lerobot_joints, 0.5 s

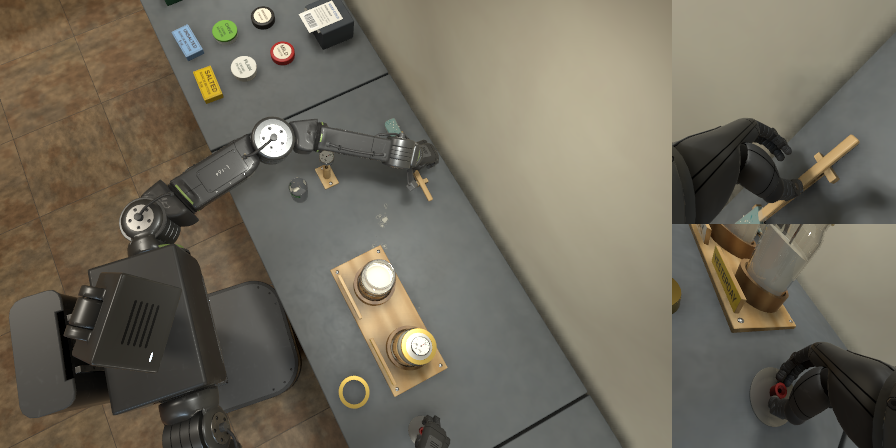R joints 19 64 -18 92 84 -62 -33, 504 -390 817, 0 0 -100, 78 62 -1, 21, tips 13 24 103, 20 58 104, 5 58 104, -8 34 55, -17 33 50. L joints 93 25 -112 50 77 -48 43, 732 242 876, -1 7 -100, -99 -12 0, 32, tips 12 -17 105, 20 -61 105, 5 -61 105, -8 -34 55, -18 -33 50. Torso joints 656. Base. Camera 354 -159 2009, 9 27 -96, 95 -31 0
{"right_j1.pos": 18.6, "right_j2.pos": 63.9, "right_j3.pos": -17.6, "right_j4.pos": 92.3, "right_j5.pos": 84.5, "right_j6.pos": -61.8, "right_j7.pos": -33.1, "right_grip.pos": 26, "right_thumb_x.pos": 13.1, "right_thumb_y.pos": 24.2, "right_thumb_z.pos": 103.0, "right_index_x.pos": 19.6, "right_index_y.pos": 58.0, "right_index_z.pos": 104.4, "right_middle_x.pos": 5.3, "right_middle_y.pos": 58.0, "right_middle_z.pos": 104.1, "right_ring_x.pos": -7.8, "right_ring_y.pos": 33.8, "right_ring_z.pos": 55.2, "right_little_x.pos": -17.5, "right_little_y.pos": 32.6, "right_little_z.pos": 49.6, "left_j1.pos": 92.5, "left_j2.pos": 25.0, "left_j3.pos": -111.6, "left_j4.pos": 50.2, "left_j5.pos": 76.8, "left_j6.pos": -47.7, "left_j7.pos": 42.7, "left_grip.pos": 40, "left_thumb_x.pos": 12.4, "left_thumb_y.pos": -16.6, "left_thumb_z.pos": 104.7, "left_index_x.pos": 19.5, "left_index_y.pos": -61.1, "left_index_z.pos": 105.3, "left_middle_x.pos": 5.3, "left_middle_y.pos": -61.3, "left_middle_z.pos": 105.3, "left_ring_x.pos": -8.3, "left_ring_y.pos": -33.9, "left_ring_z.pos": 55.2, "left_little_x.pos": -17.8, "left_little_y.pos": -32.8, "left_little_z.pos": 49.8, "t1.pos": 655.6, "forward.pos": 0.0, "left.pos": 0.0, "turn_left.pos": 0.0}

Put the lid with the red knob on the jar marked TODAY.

{"right_j1.pos": 18.7, "right_j2.pos": 63.9, "right_j3.pos": -17.6, "right_j4.pos": 92.3, "right_j5.pos": 84.5, "right_j6.pos": -61.7, "right_j7.pos": -33.1, "right_grip.pos": 19, "right_thumb_x.pos": 12.4, "right_thumb_y.pos": 27.5, "right_thumb_z.pos": 104.0, "right_index_x.pos": 19.6, "right_index_y.pos": 52.9, "right_index_z.pos": 105.4, "right_middle_x.pos": 5.3, "right_middle_y.pos": 50.2, "right_middle_z.pos": 105.1, "right_ring_x.pos": -8.9, "right_ring_y.pos": 33.7, "right_ring_z.pos": 55.4, "right_little_x.pos": -17.5, "right_little_y.pos": 32.6, "right_little_z.pos": 50.7, "left_j1.pos": 92.5, "left_j2.pos": 24.9, "left_j3.pos": -111.6, "left_j4.pos": 50.1, "left_j5.pos": 76.8, "left_j6.pos": -47.7, "left_j7.pos": 42.6, "left_grip.pos": 40, "left_thumb_x.pos": 12.6, "left_thumb_y.pos": -17.2, "left_thumb_z.pos": 104.7, "left_index_x.pos": 19.4, "left_index_y.pos": -60.4, "left_index_z.pos": 105.4, "left_middle_x.pos": 5.3, "left_middle_y.pos": -61.3, "left_middle_z.pos": 105.3, "left_ring_x.pos": -8.3, "left_ring_y.pos": -33.9, "left_ring_z.pos": 54.5, "left_little_x.pos": -17.5, "left_little_y.pos": -32.7, "left_little_z.pos": 49.8, "t1.pos": 655.6, "forward.pos": -0.1, "left.pos": 0.1, "turn_left.pos": 0.0}
